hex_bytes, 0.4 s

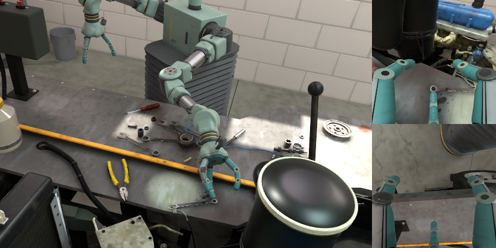R -350 675 1380, 0 100 0, 65 0 -76, 142, tips 0 -82 147, 71 41 147, -71 41 147. L 164 751 686, 16 41 -90, -75 -54 -38, 91, tips 0 51 146, 44 -26 147, -51 -31 146. Camera 796, 5 60 80, 100 -9 0

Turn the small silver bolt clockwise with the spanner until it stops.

8008018008008008000008008008008008008008008008008198088157ED84380974A80080080080080080082A82B7EC
